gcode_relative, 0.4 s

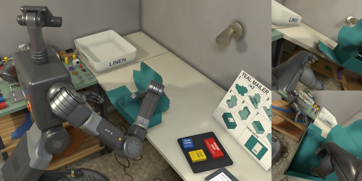R 453 -90 851, 1 -1 -100, 18 98 0, 45, tips 15 17 125, 21 77 126, 4 77 126, -12 77 121, -27 79 109. L 304 217 734, 36 -84 -41, -92 -40 0, 80, tips 15 1 124, 22 -95 126, 4 -94 126, -12 -95 121, -27 -93 108. Base. Camera -191 -1135 1894, 39 69 -60, 86 -51 -2

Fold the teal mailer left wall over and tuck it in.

T1 G91 G1 X-1.2 Y18.8 Z-56.3 A-0.1 B0.4 C-2.8 S45.0
T2 G91 G1 X0.1 Y0.4 Z-0.2 A0.0 B0.0 C0.0 S79.8
